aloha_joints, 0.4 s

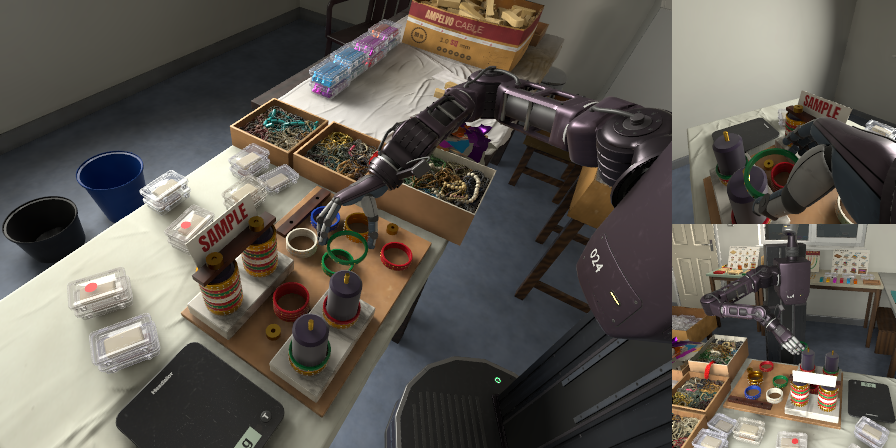R joints 57 65 -67 124 59 -38 71, 468 -101 194, -1 64 -77, 99 10 7, 66, tips 15 2 105, 18 84 105, 3 77 105, -11 85 102, -23 83 88. Torso joints 638. Base. Camera 497 326 693, -1 -68 -73, -99 -7 8
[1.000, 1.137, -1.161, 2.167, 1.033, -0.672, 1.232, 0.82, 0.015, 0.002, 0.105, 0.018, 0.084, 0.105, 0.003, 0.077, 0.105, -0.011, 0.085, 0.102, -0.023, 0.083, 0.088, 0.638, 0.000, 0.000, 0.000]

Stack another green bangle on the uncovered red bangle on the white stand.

[1.056, 1.015, -1.212, 2.083, 1.220, -0.663, 0.981, 0.64, 0.015, 0.013, 0.105, 0.018, 0.084, 0.105, 0.004, 0.066, 0.104, -0.011, 0.085, 0.102, -0.023, 0.083, 0.088, 0.638, 0.000, 0.000, 0.000]
